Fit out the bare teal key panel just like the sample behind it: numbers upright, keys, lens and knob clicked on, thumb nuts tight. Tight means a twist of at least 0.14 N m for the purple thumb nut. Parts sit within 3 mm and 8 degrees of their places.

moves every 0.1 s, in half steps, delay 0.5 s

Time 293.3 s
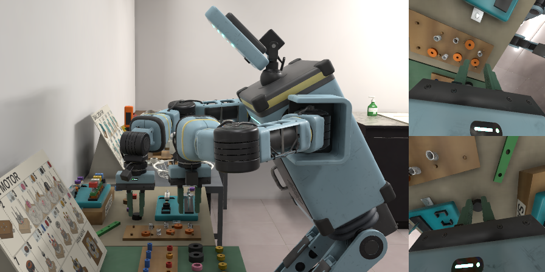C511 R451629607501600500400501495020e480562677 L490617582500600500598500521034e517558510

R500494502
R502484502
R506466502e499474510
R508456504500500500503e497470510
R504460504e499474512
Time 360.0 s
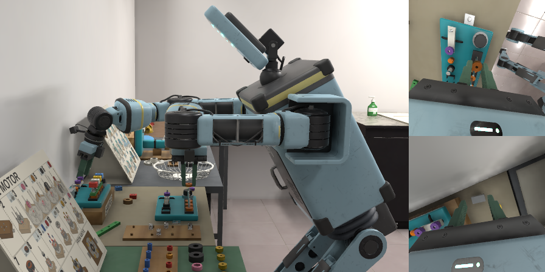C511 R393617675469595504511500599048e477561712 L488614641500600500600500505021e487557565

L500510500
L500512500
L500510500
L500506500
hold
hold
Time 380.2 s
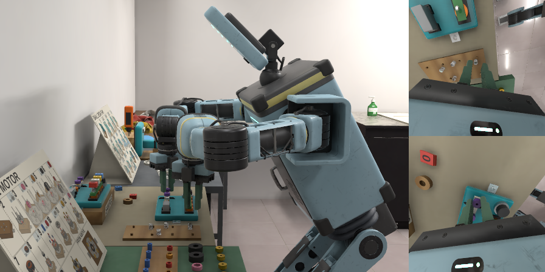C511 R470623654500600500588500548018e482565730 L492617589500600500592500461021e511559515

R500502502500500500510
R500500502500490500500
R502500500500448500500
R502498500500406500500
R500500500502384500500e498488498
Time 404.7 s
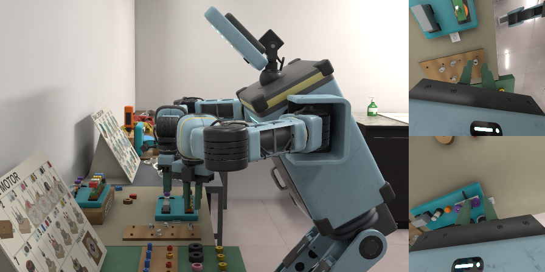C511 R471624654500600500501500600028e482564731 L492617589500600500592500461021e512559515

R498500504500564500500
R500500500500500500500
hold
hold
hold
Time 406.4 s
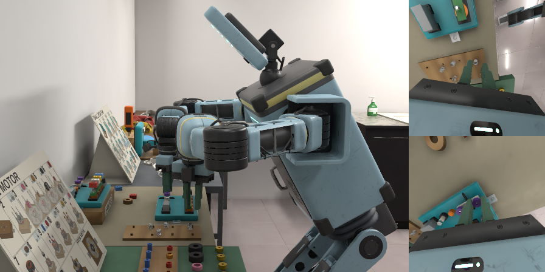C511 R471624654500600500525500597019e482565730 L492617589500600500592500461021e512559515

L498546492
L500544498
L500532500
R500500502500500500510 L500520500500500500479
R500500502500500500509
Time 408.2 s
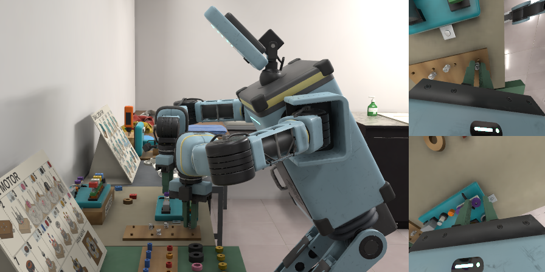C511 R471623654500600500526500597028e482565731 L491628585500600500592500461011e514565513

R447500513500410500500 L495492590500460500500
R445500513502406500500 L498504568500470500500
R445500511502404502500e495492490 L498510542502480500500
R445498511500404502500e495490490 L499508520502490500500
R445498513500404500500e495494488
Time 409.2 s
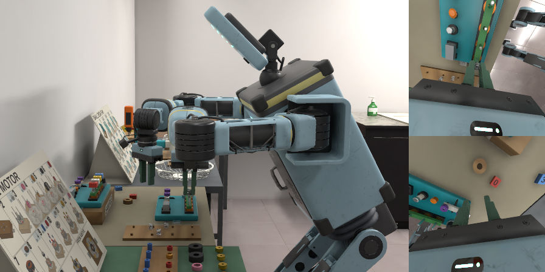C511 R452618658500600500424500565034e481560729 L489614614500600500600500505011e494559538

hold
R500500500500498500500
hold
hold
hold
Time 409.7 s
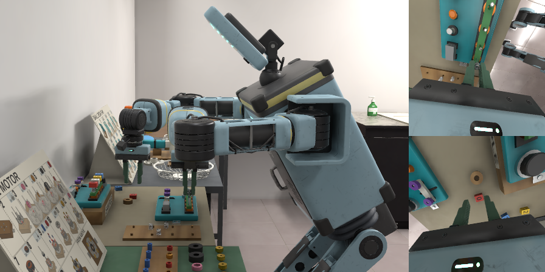C511 R440619660500600500400500503034e480560727 L489614615500600500600500505011e494559538

L500502500
L500506500
L500510500
L500512500
L500512500
L500510502e500500500
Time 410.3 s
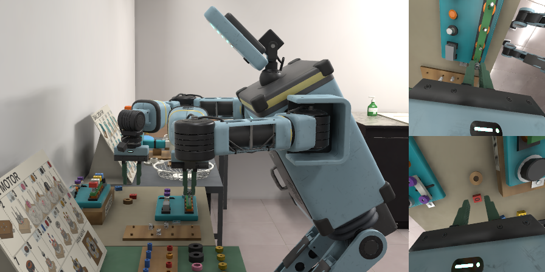C511 R440620660500600500400500499034e480561726 L489614615500600500600500505011e494559538

Le500498500
hold
hold
L500502502
L500508502
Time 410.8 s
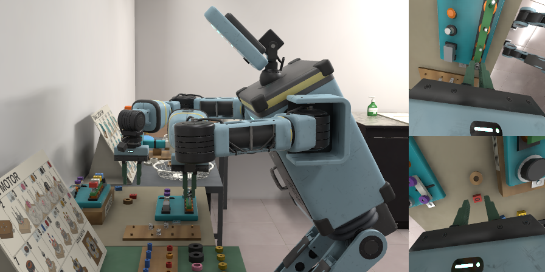C511 R440620660500600500400500499034e480561726 L489617614500600500600500505011e494560538

L500516502
L500520502
L500520502500500500510
L500512502500500500509
hold
hold
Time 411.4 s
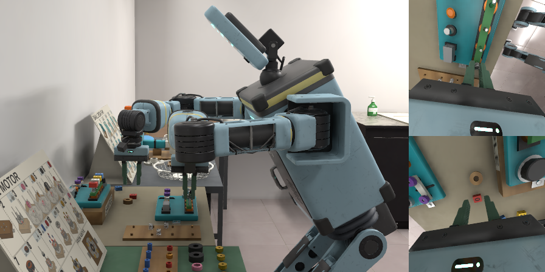C511 R440620660500600500400500499034e480560726 L489617614500600500600500505011e494560539

L500498498
L500488500
L500476500
L500466500
L500462498
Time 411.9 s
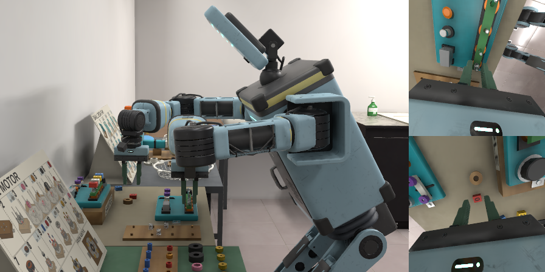C511 R440620660500600500400500499034e480560726 L489621615500600500600500505020e494562539

L494474492500504500500
L485488483500508500500
L470498466500516500500
L453500446500524500500e524492457
L436500427500534500500
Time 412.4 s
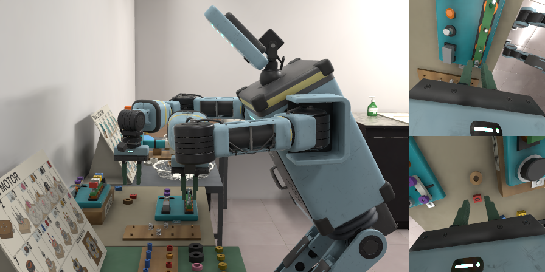C511 R440620660500600500400500499034e480560726 L489617615500600500600500505020e494560538

R500500500 L425502416500538500500
L430510420500536500500
L440518433500532500500
L457518452498524500500
L474514471498514502500
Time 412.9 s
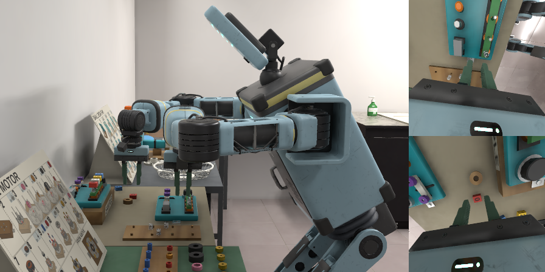C511 R440620660500600500400500499034e480560726 L483613607500600500600500494020e498557532

L489508489500508502500
L496502496500502500500
hold
hold
L498506492
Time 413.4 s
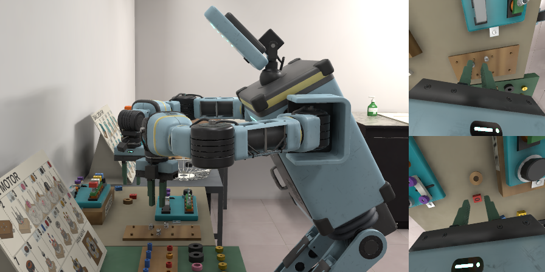C511 R440620660500600500400500499034e480560726 L466616588500600500593500464020e505559522

L493514484
L493528482
L493540488
L498546494e502512498
L500544498e502512498
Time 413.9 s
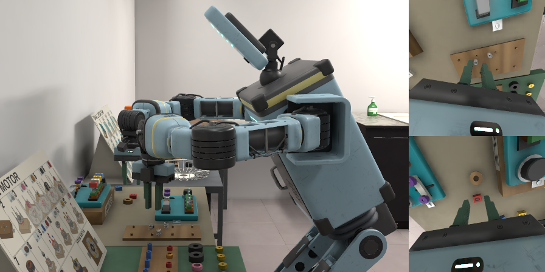C511 R440620660500600500400500499034e480560726 L465617587500600500592500461020e505559522

L500530500
L500520500500500500480
hold
hold
L500498502
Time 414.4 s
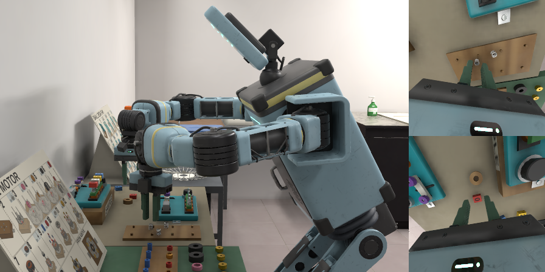C511 R440620660500600500400500499034e480561726 L464625583500600500592500461020e506563521

hold
hold
hold
hold
hold
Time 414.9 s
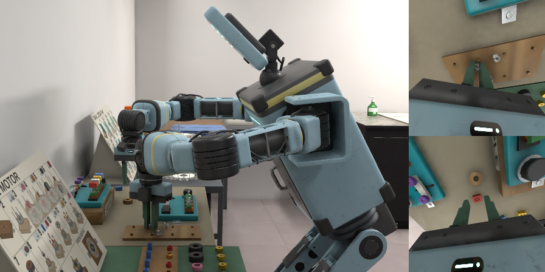C511 R440620660500600500400500499034e480561726 L464630583500600500592500462011e506565521

L500488500
L500474500
L506454508500498500500
L513438521500494500500
L526434543500486500500
L539444560500480500500
L550466577500474500500e470478540
L557484591500472500500
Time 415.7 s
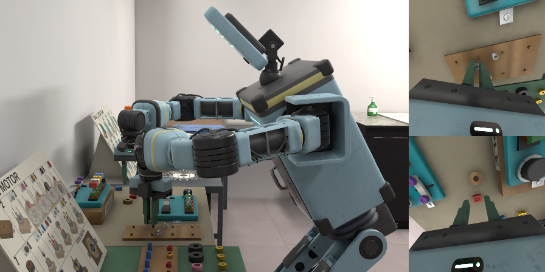C511 R440620660500600500400500499034e480561726 L464626584500600500592500462011e506563521

L561496597500470500500
L559500595500470498500
L553504583500472498500
L544506570502476500500
L531508548502484500500e484500539
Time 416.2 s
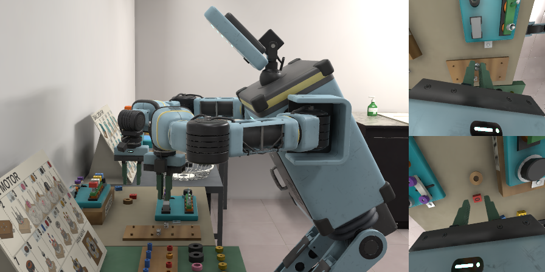C511 R440620660500600500400500499034e480561726 L473612599499600500598501478011e502557526

L520508529502492500500
L509506514500496500500
hold
hold
hold
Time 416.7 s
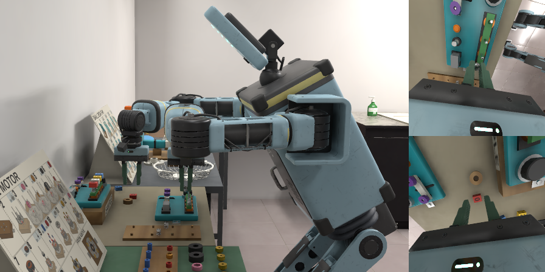C511 R440620660500600500400500499034e480560726 L487613621499600500600501503011e492558544

hold
L500502498
L500506498
L500510500
L500512500
L500512500
L500508500
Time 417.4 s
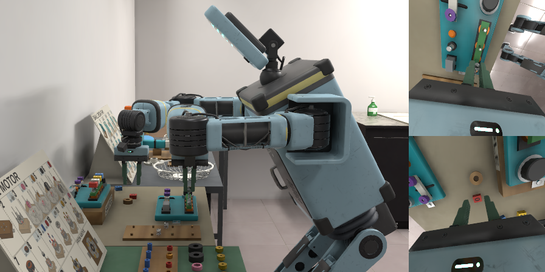C511 R440620660500600500400500499034e480560726 L489614624500600500600500505011e491558548

L500504500
hold
hold
R501506510500496500500 L500508500
R501516518500494500500 L500516500
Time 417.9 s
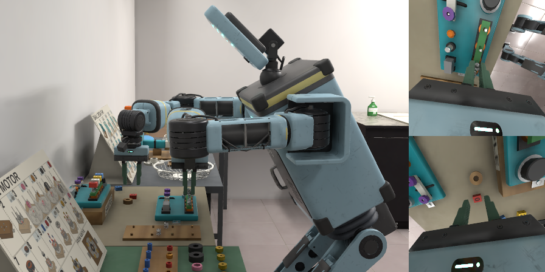C511 R440620660500600500400500499034e480560726 L489616624500600500600500505011e491559547

R501530518500494500500 L500520500
R501540512 L500520500
R502546506
R500544502 L500504500
R500532500
R500520500500500500478 L500500500500500500510
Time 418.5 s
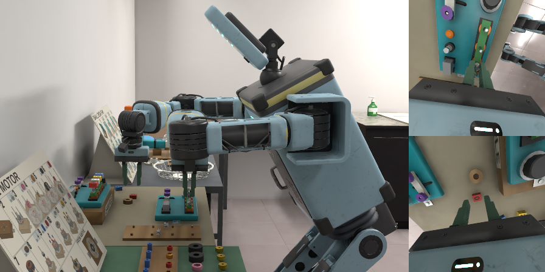C511 R440621662500600500400500497034e481561728 L489619624500600500600500505011e491560547

L500500500500500500509
hold
R500500500
hold
hold
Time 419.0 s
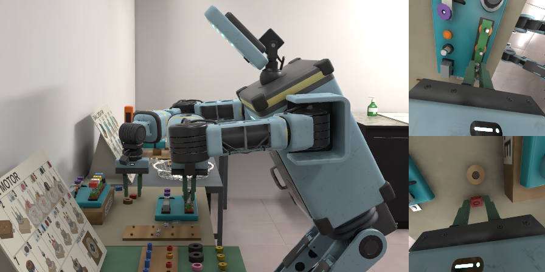C511 R440632664500600500400500495034e482567728 L489621624500600500600500505011e491562547

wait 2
L500490500
R500498498 L500478500
R508490494 L498466498500502500500
R517476483 L498460492500506500500
R532454466e494472492 L493470476500516500500
R547436451 L488488459500530500500
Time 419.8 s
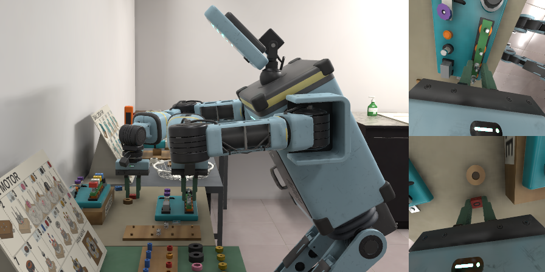C511 R440633664500600500400500495024e482567728 L489621624500600500600500505020e491562547

R563432437 L481498435500550500500e527492436
R574438426 L473500415500566500500
R578458420 L469500404500576500500
R578478422 L468500398500582500500
R578492424e489492443 L468500398500582500500
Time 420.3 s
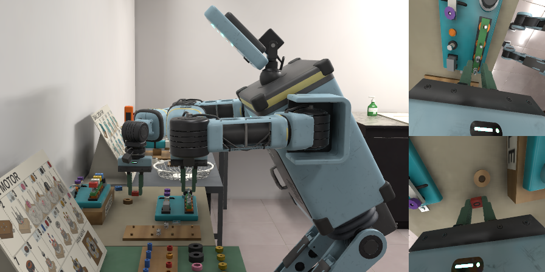C511 R444627660500600499400500495024e481564728 L488613622499600500600501499020e491558545

R576498424 L469502400498580500500
R576500422500498500500 L471508407498574500500
R578502422 L476518421498564500500
R570500428 L481518443500546500500
R559502441 L488514465500530500500
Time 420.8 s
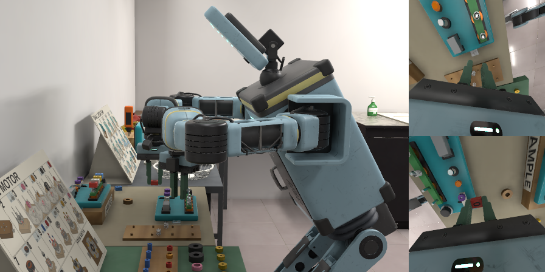C511 R463614641500600500400500495024e478558717 L481613599499600501582501442020e502557525

R540504460 L493506484500514500500
R525506475 L498502496
R513506487
hold
hold
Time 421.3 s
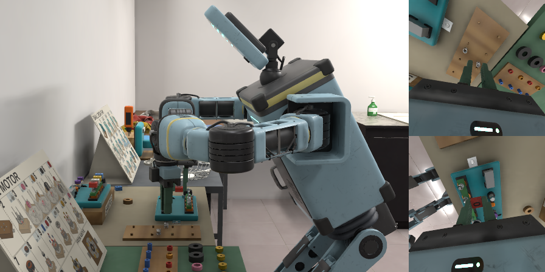C511 R484614621500600501400500495024e476558698 L474616576500600501533501406020e515559512

hold
hold
R498502502500498500500e498494504 L500500500500502500500
R498506502 Le498494502
R498508500
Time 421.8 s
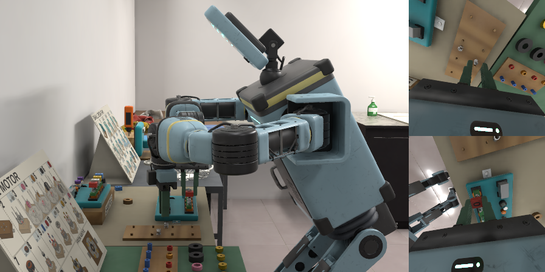C511 R490615614500600500400500495024e477559691 L474617574500600501528501404020e516559511

R500510500
R500514500
R500510500
hold
hold
R500506500
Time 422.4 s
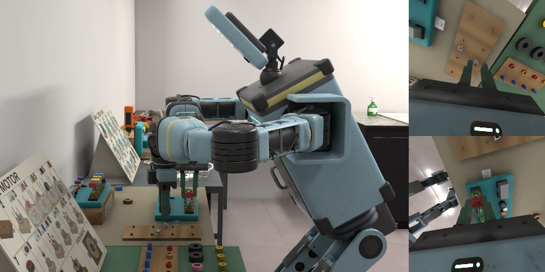C511 R490616615500600500400500494024e477559691 L474617574500600501527501404020e516558511

R500510500
R500514500
R500516502
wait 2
R498510502
R498504502
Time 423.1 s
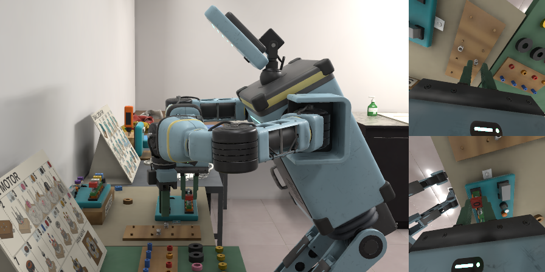C511 R490618615500600500400500494024e477560691 L474617574500600501527501404020e516558511

R498500502
R498496502
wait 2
L492506496
L482514495
L482528495
L488540497
L494546500
L498544500
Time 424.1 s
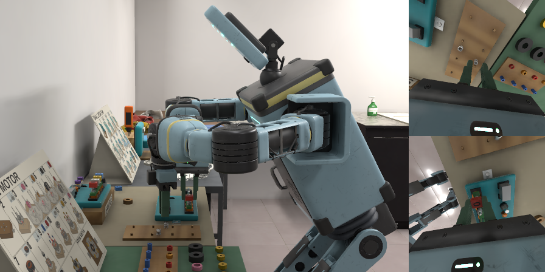C511 R490618615500600500400500494024e477560691 L474617574500600501527501404020e516558511

L500532500
R498496502500500502510 L502518500500500500480
R498496502500500502508 L500508502
R500498500500500500500 L500502502
L500502500
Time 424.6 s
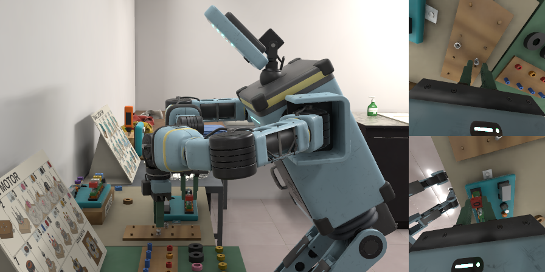C511 R490618615500600500400500494024e477560691 L470625573500600501527500404020e515562512

hold
hold
hold
hold
R500488500
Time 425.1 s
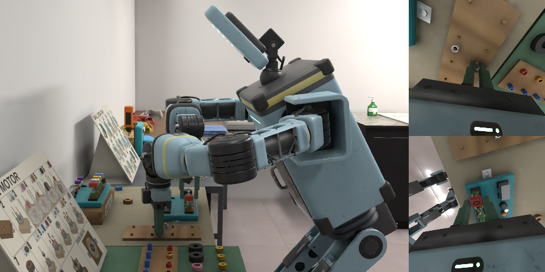C511 R490617615500600500400500494032e477560691 L470629573500600501527501404011e515564512

R500474502 L500498498
R494464506500502500500 L500488500
R485460515500508500500 L500470504500498502500
R468472532500516500500 L503446516500490500500e492470502
R453488551500524500500 L508426534500480500500
R436498570500532500500e500494572 L517430563498466500500
R422498582500538500500 L525446589498450500500
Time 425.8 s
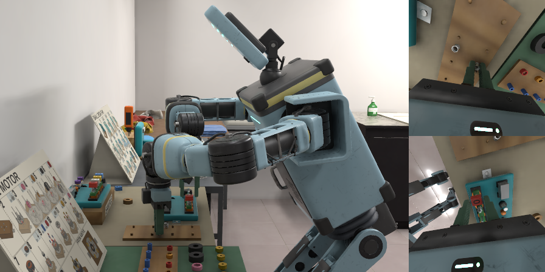C511 R490615615500600500400500494032e477559691 L470629573500600501527501404011e515564512

R417502589500542500500 L528472611500438498500
R415502589500542500500 L530490621502432498500
R415500589500542500500 L533498624500430500500
R417500589500542500500e515496561 L535500624500428500500e439496603
R417500589500542500500e515494553 L535502626502428500500e448494609
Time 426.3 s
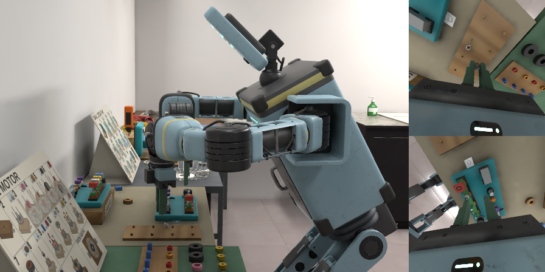C511 R480609625500600500401500511032e476556703 L472615581499600500541501409011e512558515

R417500589502542500500e514496545 L533500622502430500500e458496610
R417502589502542500500 L530502611500436500500
R417506589500542502500 L525506595500446500500
R416516587500540502500 L518512567502462502500
R418528584500540500500 L510512540502476502500
